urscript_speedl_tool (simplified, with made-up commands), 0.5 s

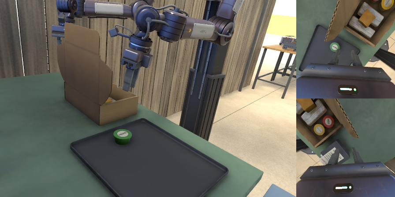R -333 236 956, 1 99 -15, -98 -3 -21, 42. L -33 237 659, -15 99 3, 33 3 94, 36. Base. Camera 408, 4 39 92, 99 -11 0

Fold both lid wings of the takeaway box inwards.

right: speedl(in_tool([0.030, 0.060, -0.020, 0.13, -0.05, -0.71]), a=5)
right: rq_move(183)
left: speedl(in_tool([0.018, -0.072, -0.026, -0.12, -0.06, 0.60]), a=5)
left: rq_move(186)
set_base([0.000, 0.000, 0.000])
